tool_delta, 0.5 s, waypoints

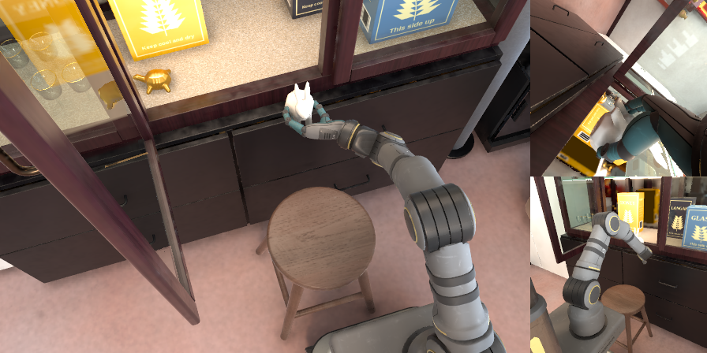R 44 908 641, -40 11 91, -92 -9 -39, 57, tips 14 6 105, 18 75 106, 4 75 106. Camera 1671, -4 89 46, 100 5 0

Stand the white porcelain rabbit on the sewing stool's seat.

R587498407469503499486t499535492i500486500m500477496
